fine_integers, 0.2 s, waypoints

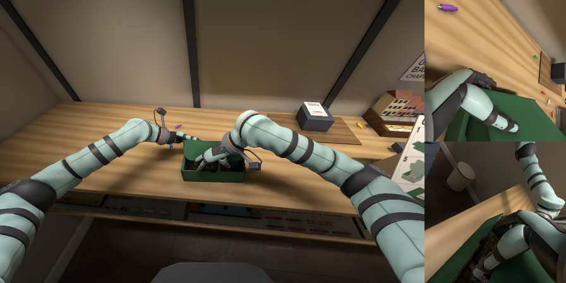R 431 -5 939, 15 0 -99, -6 100 -1, 81, tips 12 -10 103, 18 89 104, 3 89 105. L 546 55 942, -20 -97 -11, -62 4 78, 77, tips 15 7 104, 17 -82 105, 3 -84 105. Base. Head 0 39. Camera 149 0 1362, 68 0 -73, 0 -100 0
43070,-465,93908,-926,29880,-126,8060,1209,-1050,10309,1780,8908,10424,304,8934,10494,54550,5470,94214,15361,-7094,3485,7707,1498,671,10407,1745,-8237,10531,283,-8355,10523,0,0,0,-17,6817

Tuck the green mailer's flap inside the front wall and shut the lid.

42738,-430,93971,-762,28607,-259,8016,1240,-1056,10306,1774,8887,10456,151,9000,10550,53693,5542,93521,15097,-9464,5241,5305,1276,-491,10611,1744,-7621,10632,325,-8157,10531,0,5,-3,-8,6816
